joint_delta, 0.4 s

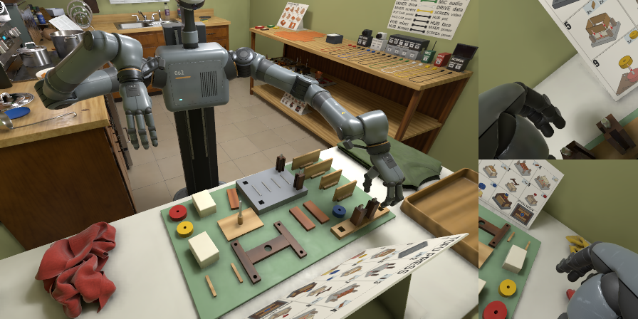R joints 50 77 -15 117 -105 94 -137, 494 -205 308, 0 0 -100, 100 0 0, 96, tips 17 -13 122, 29 106 123, 6 107 125, -18 107 121. L joints 58 54 -46 59 58 -58 26, 763 422 118, 0 0 -100, -98 -18 0, 50, tips 17 -14 124, 27 -80 125, 6 -80 125, -13 -40 66. Torso joints 619. Camera 1155 -154 672, -76 25 -60, 31 95 0

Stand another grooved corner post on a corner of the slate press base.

L486486497486491523500487t500494500i499508500m500509500r500500499
